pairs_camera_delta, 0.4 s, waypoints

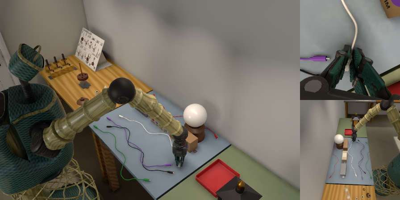R 178 365 1666, 6 79 61, 97 10 -22, 11. Camera 1335, -6 -79 -61

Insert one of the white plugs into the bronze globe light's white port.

position x=-10 y=-33 z=-8 rotation rx=-1.3 ry=-19.4 rz=-15.0 grip=-5
